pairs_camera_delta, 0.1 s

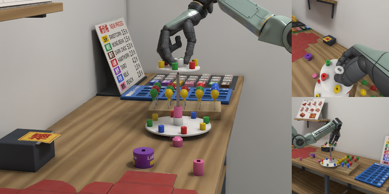R 99 -116 1485, 4 99 -15, -100 3 -4, 25, tips 20 33 149, 31 77 150, 8 77 149, -14 52 67. Base. Camera 1324, -2 -97 -24

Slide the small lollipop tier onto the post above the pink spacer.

position x=-1 y=+10 z=+1 rotation rx=+1.0 ry=-0.6 rz=-0.6 grip=-15 thumb thumb_x=+1 thumb_y=+12 thumb_z=-3 index index_x=-1 index_y=-6 index_z=-2 middle middle_x=+0 middle_y=-5 middle_z=-2 ring ring_x=+0 ring_y=+0 ring_z=+1 | base forward=+0 left=+0 turn_left=+0.0
